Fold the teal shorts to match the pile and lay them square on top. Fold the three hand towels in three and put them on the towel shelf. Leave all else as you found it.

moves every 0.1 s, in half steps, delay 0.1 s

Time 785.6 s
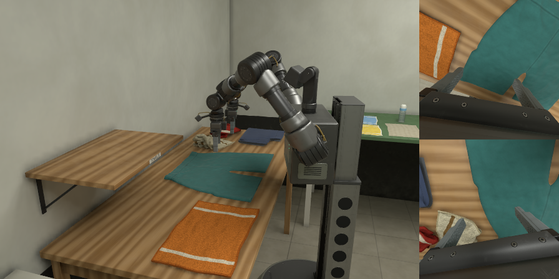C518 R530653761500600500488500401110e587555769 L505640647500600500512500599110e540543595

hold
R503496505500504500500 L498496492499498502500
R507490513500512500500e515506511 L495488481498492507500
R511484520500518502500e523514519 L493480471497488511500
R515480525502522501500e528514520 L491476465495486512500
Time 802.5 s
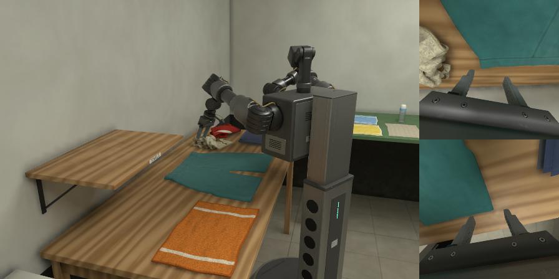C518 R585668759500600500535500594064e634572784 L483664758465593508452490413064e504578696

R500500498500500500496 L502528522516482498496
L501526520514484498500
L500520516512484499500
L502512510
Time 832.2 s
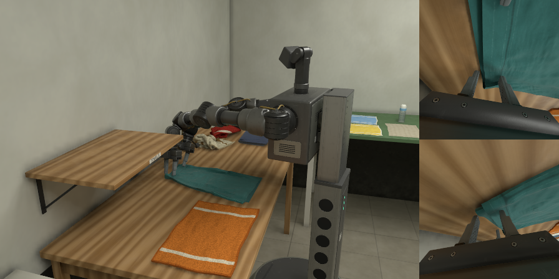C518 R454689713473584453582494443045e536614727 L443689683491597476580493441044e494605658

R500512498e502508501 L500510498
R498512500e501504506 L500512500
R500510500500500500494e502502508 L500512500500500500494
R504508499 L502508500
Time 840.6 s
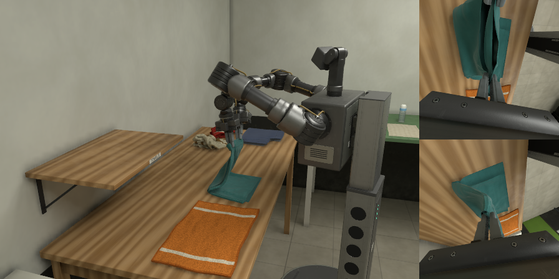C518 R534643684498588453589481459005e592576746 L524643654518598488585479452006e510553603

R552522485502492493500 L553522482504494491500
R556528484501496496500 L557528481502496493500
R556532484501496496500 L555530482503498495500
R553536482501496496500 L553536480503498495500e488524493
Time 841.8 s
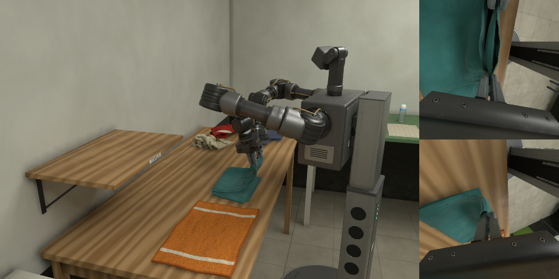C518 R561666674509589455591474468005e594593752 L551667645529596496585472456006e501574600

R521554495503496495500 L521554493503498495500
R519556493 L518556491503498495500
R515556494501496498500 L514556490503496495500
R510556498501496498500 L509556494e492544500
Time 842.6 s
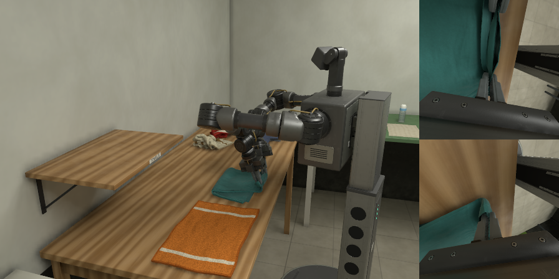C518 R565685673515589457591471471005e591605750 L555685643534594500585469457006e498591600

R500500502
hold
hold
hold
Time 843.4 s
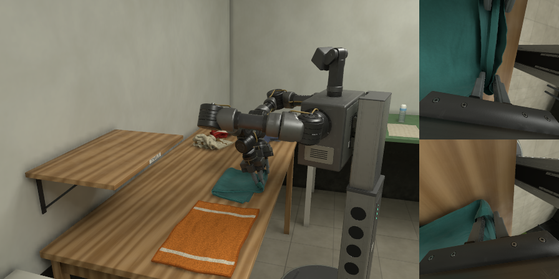C518 R567686672515589458591471471035e591605750 L557686642534594499585469457035e498591601

hold
R504500499
hold
R502500500 L502502500
R509500496 L511502495
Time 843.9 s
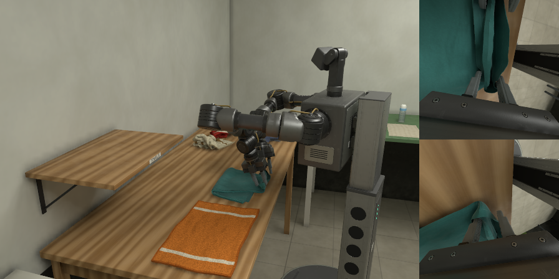C518 R568686672515589458591471471035e592606750 L558686642534594499585469457035e498592601

R519502493 L521502493
R527502491 L525500492
R529502491 L527502491
R527502491 L527502491
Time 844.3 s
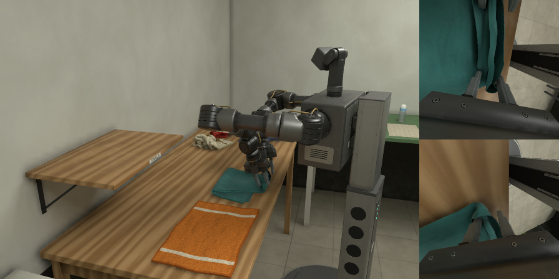C518 R572686671515589458591471471035e592607751 L561686640534594499585469457035e499593603

R525502492 L527502491
R527502491 L527502491
R527500491 L527502491
R527502491 L527500491
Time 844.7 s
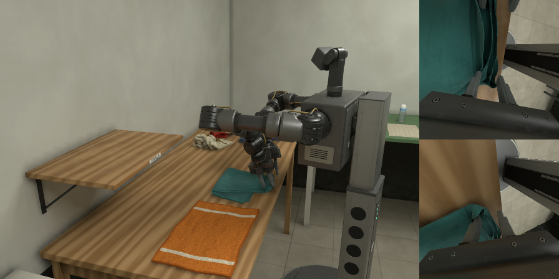C518 R577687669515589458591471471035e593608751 L567687639534594499585469457035e500595606

R523498492 L523496492
R511476495 L509476496e503474505
R496452501 L496452499e500446492
R487438505502500500500 L486436502
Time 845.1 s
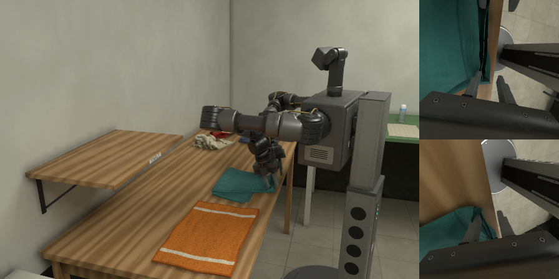C518 R581684668515589458591471471035e594605752 L570684638534594499585469457035e500590607

R484442508502500500505 L482438502500500502505
R461456516503500503500 L456456505501498504500
R438476524506500507510e491460490 L431478505504496507508
R422486526506500507500 L415488505504496507500
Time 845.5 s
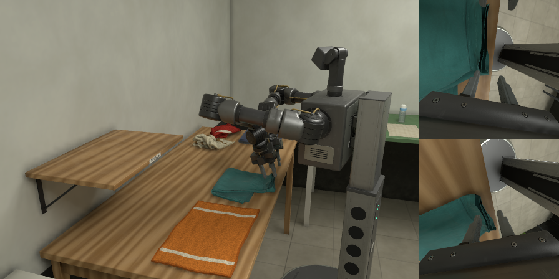C518 R575673671513590459591473470045e593596752 L564673638532595500586471458045e499580599

R418488527506502507505 L412488504506496509505
R421490528508502508500 L413488506506496509500
R423488530509502510505 L413486508505496511505
R423488530508502508500 L413488508505496511500e500480459
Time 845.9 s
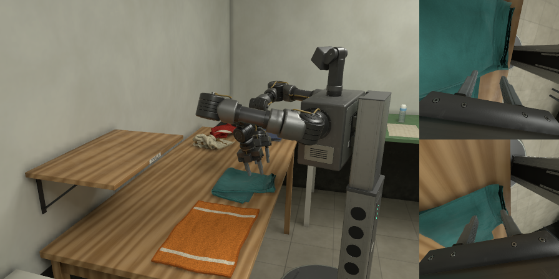C518 R559671676509593464592479468055e590591748 L546671639526596505589478459055e498577587

R421488530506502509505 L413488506505496511505e500482461
R419488529508500508500 L413488506504496509500e501486465
R421488528508500508505 L415488505504496509505e503486470
R421486528508502508500 L413486506506496509500e503488470
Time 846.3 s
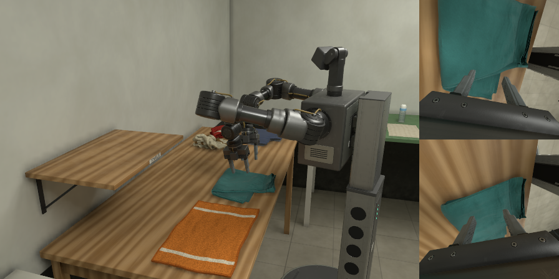C518 R540668683503595469593486467065e585587742 L526668641519598509591486461065e498574580

R421486530507502511505 L413486506507496511505
R422486528507502511500 L413488508505498511500
R428490526506502509500 L421490506504498509500
R451492519505500505500 L448492505503498505500
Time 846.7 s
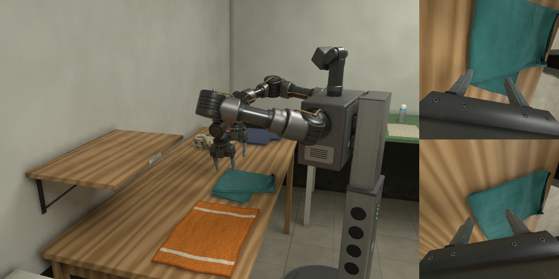C518 R527666688497596473594493465070e581584734 L510666642513598513592493462070e498573576

L480496501
hold
hold
hold
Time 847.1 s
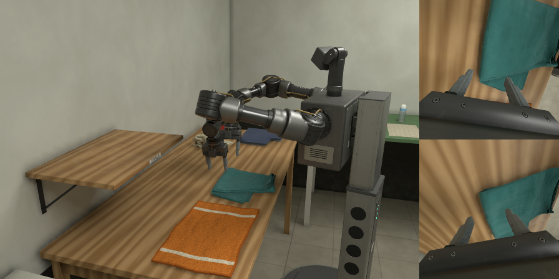C518 R522665690496597475594495466070e580583733 L506665642511598514593494463070e498573575

hold
R497520495500500498497 L497520497498498499497
R498538492501498496500 L498538492495498497500
R498550492500496494500 L498550490493498498500
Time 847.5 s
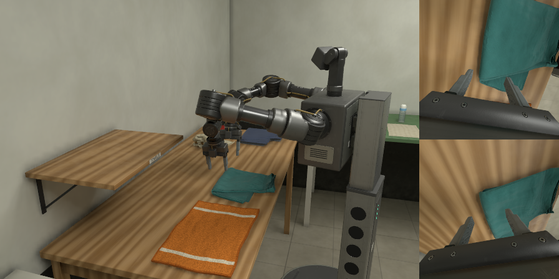C518 R522667689497597474594494466070e579586731 L506667642512598513593494464070e498575576

R496550493500496494495e482522470 L496550491493498498496
R496550493500496494500e482522470 L496550491493498496500
R498548492502496493500e481526468 L498548490495498495497
R498546492502496493500 L498548490495498497500
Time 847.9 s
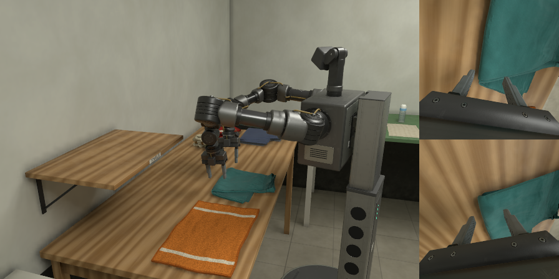C518 R521678688502597475594490468062e575591725 L505678640514599508593489465060e497581579

R496544493502496493500 L498548492493500498500
R497534497 L499534494
R500524500500500500497 L501524498e498510509
R504516501 L502514500e499504504
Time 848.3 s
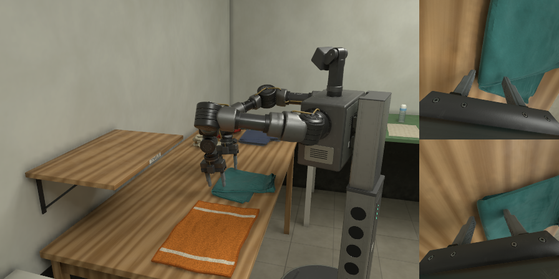C518 R521686686506597476595486470062e573596720 L504686638516599505593486466060e496586582

R504514499 L502514501e499506504
R502516500 L502516500
R500516500 L500516498
R500516500 L500516498
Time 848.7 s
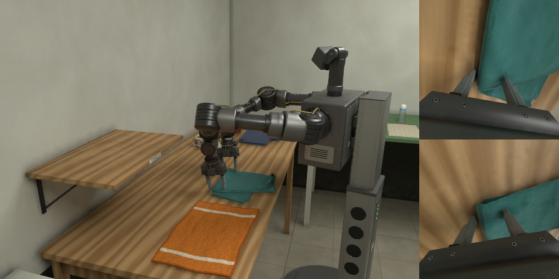C518 R521689686506597476594487470059e573598720 L505690638516599505593487466060e496588582

R502516500500500500493 L502514500500500500493
R504510499 L504510501
R504504499500500500492 L506504499500500500485
R506506499 L506504499
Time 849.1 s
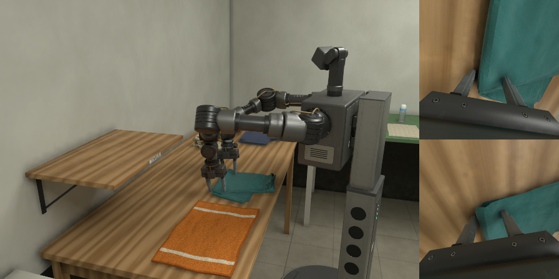C518 R522691686506597476595487470047e573599720 L505691638516599505593487466048e496589583

R505504497500500500490 L504504499500498500490
R507506496500500498490 L506504499500500500490
R506506499500500498493 L503504497500500500493
R506506499 L504506499
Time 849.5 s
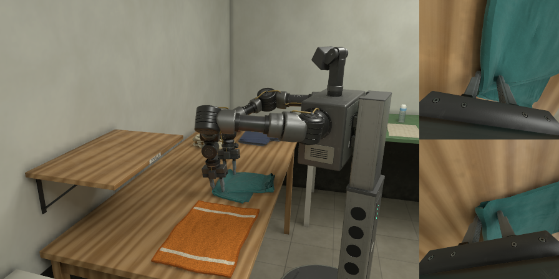C518 R523691686506597476594487470035e573599721 L507691638516599505593486466030e496589582

R506506499500500500490 L504506499500500500491
R504506499 L506506499
R506508499500500500490 L505508497500500500490
R506508499 L507508496500498500490
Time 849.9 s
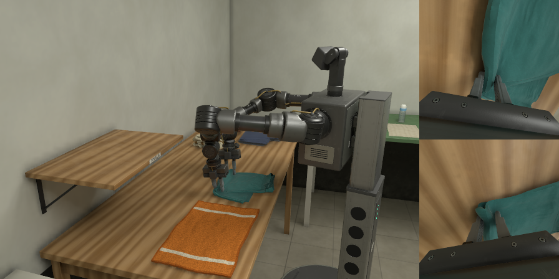C518 R524691685506597476594486470019e574599722 L507691638516599505593487466018e496589582

R506510499500500500491 L507510494500498500492
R506510499 L507510494
R505512497502500500494 L505514495498500499494
R505512497502500500494 L505514495498500499494
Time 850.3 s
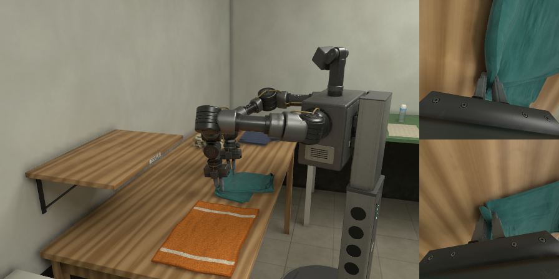C518 R525691685506597475594486470010e574599723 L509691638516599506593487467011e495589581

R506512499500500500495 L504514493498500500495
R504512499500500500495 L504514493498500500495
L502514493498500500495
hold
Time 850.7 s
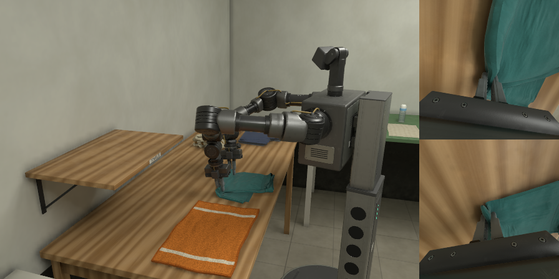C518 R525691685505597475594487470008e574599724 L509691638516599506593487467009e495589581

R502510500 L500512494
R504494499 L502496493
R506476499 L504476491
R506460499 L504462493
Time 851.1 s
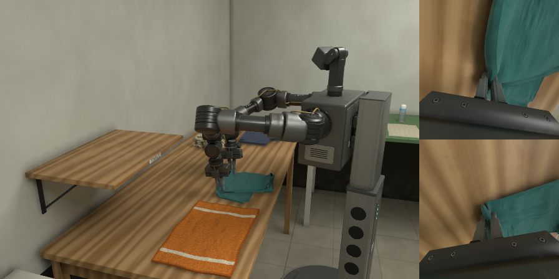C518 R526689684506597476595487470008e575598725 L510689637516599506593487467008e496588580

R506450499 L505452497e504464493
R506448500 L506450499e507458494
R506450499 L506450499e506462492
R506452499 L506452499
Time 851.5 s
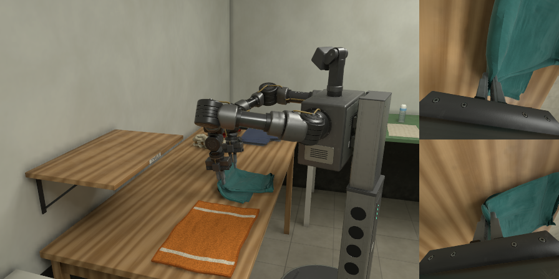C518 R527679684506597476594487470007e576591727 L511679636516599505593487467007e497581578

R504452499 L504452499
R504452499 L505452497
R504454499 L504452499
R504470499 L504470499
